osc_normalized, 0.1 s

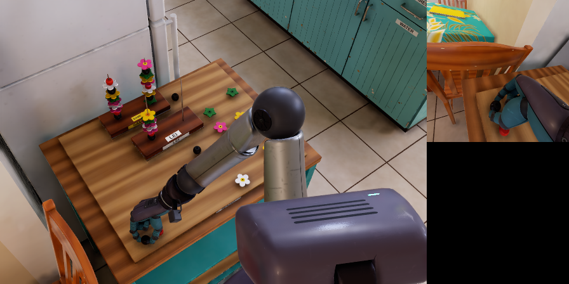R 393 188 33, -26 27 -93, 65 76 3, 10, tips 15 29 125, 15 63 125, 6 44 69, -10 40 61, -21 40 55. Base. Camera -91 335 1141, 47 -35 -81, -58 -82 2

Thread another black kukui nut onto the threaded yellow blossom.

[0.044, -0.029, 0.062, 0.000, 0.001, -0.030, 1.00, 0.000, 0.000, 0.000, 0.000, 0.000, 0.000, 0.000, 0.000, 0.000, 0.000, 0.000, 0.000, 0.000, 0.000, 0.000, 0.000, 0.000, 0.000]
